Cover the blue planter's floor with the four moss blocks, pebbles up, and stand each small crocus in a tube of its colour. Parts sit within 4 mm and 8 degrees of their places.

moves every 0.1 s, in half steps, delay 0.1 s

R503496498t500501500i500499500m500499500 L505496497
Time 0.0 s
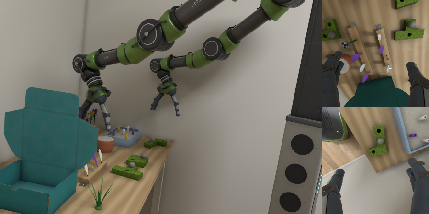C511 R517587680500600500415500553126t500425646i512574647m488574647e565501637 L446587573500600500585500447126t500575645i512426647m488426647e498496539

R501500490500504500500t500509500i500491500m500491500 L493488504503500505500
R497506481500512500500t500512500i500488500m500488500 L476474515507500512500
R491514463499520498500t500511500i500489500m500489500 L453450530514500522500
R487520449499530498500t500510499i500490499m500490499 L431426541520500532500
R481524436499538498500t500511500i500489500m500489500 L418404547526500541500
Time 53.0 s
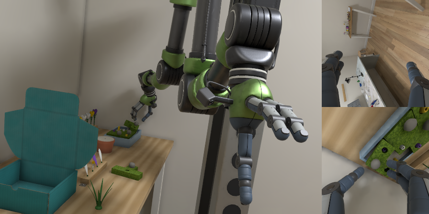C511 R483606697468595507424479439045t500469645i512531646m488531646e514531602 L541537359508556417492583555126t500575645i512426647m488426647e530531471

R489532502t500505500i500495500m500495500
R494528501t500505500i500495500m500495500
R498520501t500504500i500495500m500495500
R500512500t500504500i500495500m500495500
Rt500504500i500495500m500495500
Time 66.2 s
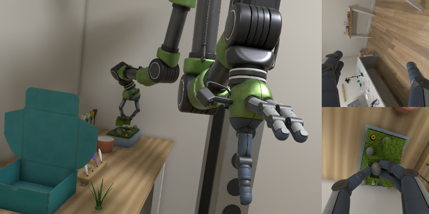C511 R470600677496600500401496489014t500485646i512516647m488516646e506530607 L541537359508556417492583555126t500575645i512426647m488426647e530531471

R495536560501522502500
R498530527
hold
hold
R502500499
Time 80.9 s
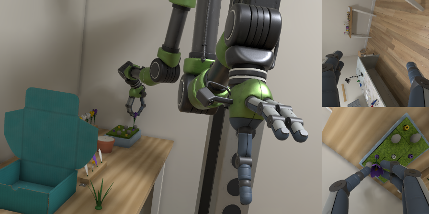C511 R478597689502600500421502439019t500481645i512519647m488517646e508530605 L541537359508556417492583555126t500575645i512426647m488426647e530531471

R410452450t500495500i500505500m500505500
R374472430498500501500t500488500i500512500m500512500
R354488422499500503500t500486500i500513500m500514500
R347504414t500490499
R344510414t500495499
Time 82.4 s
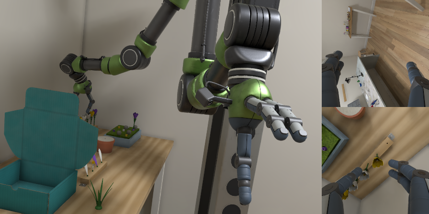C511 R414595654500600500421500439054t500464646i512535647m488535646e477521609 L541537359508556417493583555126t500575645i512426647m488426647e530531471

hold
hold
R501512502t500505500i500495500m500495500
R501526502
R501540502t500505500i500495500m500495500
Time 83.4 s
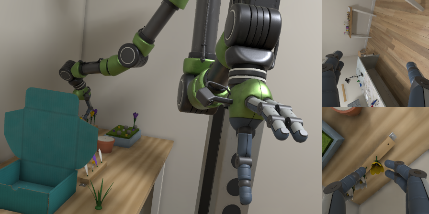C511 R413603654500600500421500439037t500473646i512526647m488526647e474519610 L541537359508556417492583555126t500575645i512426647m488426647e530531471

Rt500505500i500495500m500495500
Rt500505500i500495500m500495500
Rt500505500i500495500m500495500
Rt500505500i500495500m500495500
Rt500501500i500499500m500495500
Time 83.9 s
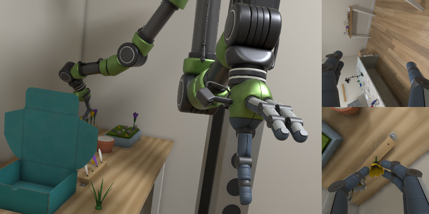C511 R413604654500600500421500439023t500480646i512520647m488519647e473518611 L541537359508556417492583555126t500575645i512426647m488426647e530531471

Rm500495500
Rt500503499i500497499m500499500
Rt500505499
hold
Rm500499499
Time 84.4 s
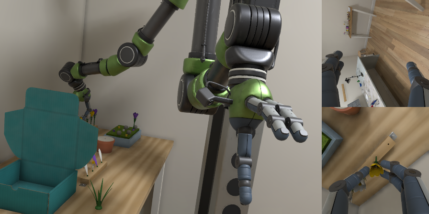C511 R413604654500600500421500439020t500481646i512519647m488517647e473518611 L541537359508556417492583555126t500575645i512426647m488426647e530531471

Rt500503499
hold
R503494501
R503474501
R508448502
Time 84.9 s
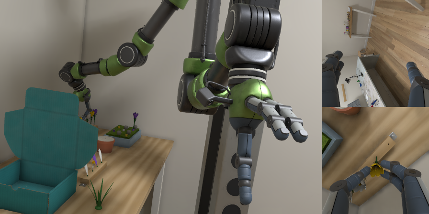C511 R413604654500600500421500439019t500482646i512519647m488517647e473518611 L541537359508556417492583555126t500575645i512426647m488426647e530531471

R533426503
R565416506499502498500
R605424510
R633436513
R652450516
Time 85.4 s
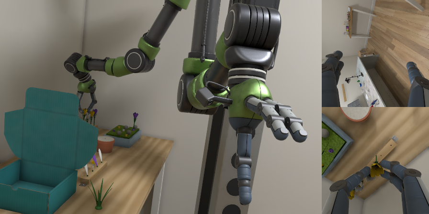C511 R423591656500600500420500440019t500482646i512519647m488517647e489526606 L541537359508556417493583555126t500575645i512426647m488426647e530531471

R659460516
R660468518
R661476519
R652492520
R638510517502498499500
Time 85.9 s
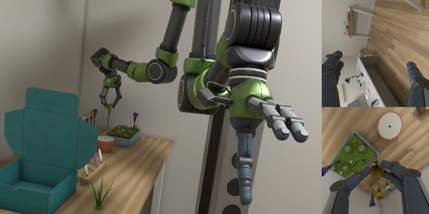C511 R451584658500600499420499440019t500482646i512519647m488517647e507531598 L541537359508556417492583555126t500575645i512426647m488426647e530531471

R601528514
R565536509
R531530504
R513518501
hold
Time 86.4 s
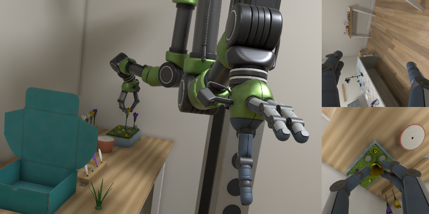C511 R471588661500600500421500439018t500482645i512519647m488517647e518532590 L541537359508556418492583555126t500575645i512426647m488426647e530531471

hold
hold
hold
R507502493
R510504486
R510508486
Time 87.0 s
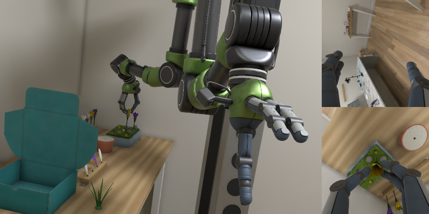C511 R471589661500600500421500439018t500482645i512519647m488517647e519532590 L541537359508556417492583555126t500575645i512426647m488426647e530531471

R506510491
R503512498
R503514501
R503516501
R503520501
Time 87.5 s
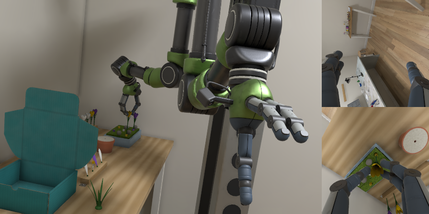C511 R472591659500600500421500439018t500482645i512519647m488517647e520532589 L541537359508556417492583555126t500575645i512426647m488426647e530531471

R502526499
R500530500
R500530500
R501526502
R501518502
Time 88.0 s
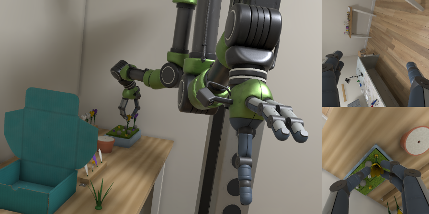C511 R472596659500600500421500439018t500482645i512519647m488517647e520532589 L541537359508556417492583555126t500575645i512426647m488426647e530531471

hold
hold
hold
hold
R502496499t500501500i500498500
R503490501t500501500i500499500m500499500
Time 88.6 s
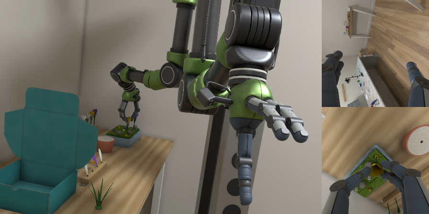C511 R472598659500600500421500439018t500482646i512519647m488517647e520532589 L541537359508556417492583555126t500575645i512426647m488426647e530531471

R503470501t500498500i500502500m500502500
R492450503t500497500i500503500m500503500
R451446509t500496500i500505500m500505500
R404456516t500492500i500508500m500508500
R362478521t500485500i500515500m500515500
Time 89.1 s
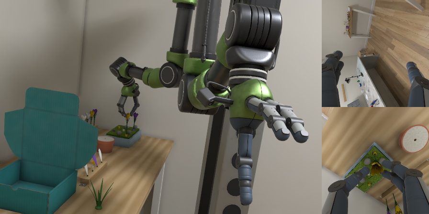C511 R467590660500600500421500439028t500478646i512524647m488522647e516532592 L541537359508556418492583556126t500575645i512426647m488426647e530531471

R341494524t500486500i500512500
R332508525498500501500
R331514524m500504500
R337518522
R350518521
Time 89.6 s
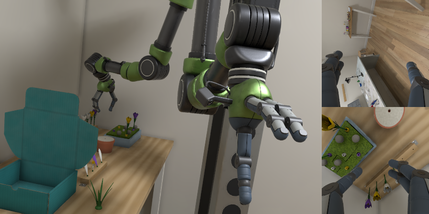C511 R437591665501600500421500439053t500464646i512535647m488534647e497529605 L541537359508556417493583555126t500575645i512426647m488426647e530531471

R380518519
R413518512
R450512508
hold
hold
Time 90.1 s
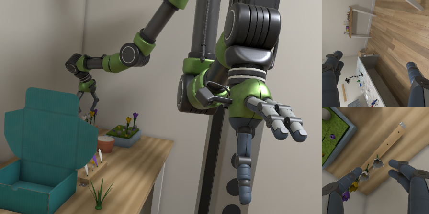C511 R416595668500600500421500439054t500464646i512535647m488534647e475518615 L541537359508556417493583555126t500575645i512426647m488426647e530531471

hold
hold
hold
R500514500t500505500i500494500m500495500
R500528500
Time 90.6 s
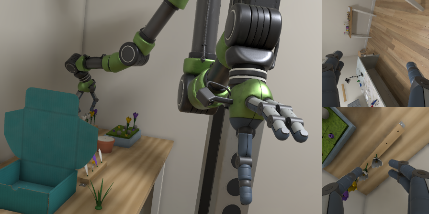C511 R416595668500600500421500439053t500464646i512535647m488534647e474518616 L541537359508556417492583555126t500575645i512426647m488426647e530531471

R500540500t500505500m500495500
R500544500t500506500i500494500m500495500
R503540501t500506500i500494500m500495500
R503530501t500506500i500494500m500495500
R503518501t500506500i500494500m500495500
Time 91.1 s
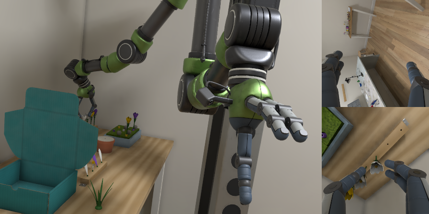C511 R416603668500600500421500439037t500473646i512526647m488527647e472516617 L541537359508556417493583555126t500575645i512426647m488426647e530531471

Rt500506500i500493500m500495500
Rt500506500i500494500m500495500
Rt500506500i500493500m500495500
Rt500506500i500493500m500495500
Rt500501500i500498499m500495500
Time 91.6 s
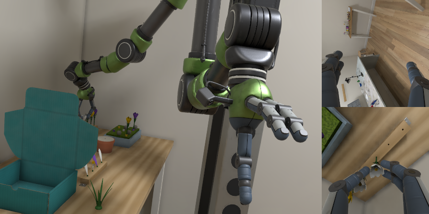C511 R416604668500600500421500439021t500481646i512518648m488519647e471515618 L541537359508556417492583555126t500575645i512426647m488426647e530531471

Rm500495500
Rt500503499i500496499m500499500
Rt500506498i500495499
Rm500500499
Rm500499499
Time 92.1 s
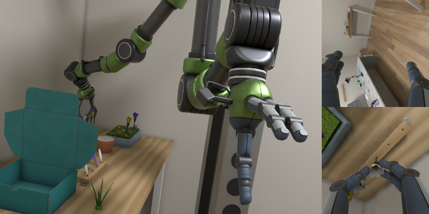C511 R416604668500600500421500439019t500481646i512518648m488518647e471515618 L541537359508556417493583555126t500575645i512426647m488426647e530531471

Rt500504499m500498499
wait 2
R502472499
R507442503
R535416514500504500500
R570408532499506498500
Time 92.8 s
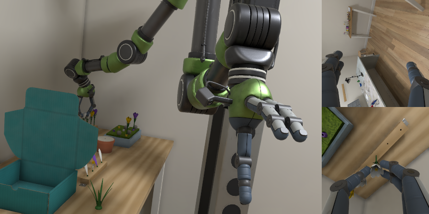C511 R416600668500600500421500439018t500482646i512517647m488518647e472516617 L541537359508556417493583555126t500575645i512426647m488426647e530531471

R604418553499510498500
R626436572500512500500
R637454586500512500500
R642468595500514500500
R643478597502514499500
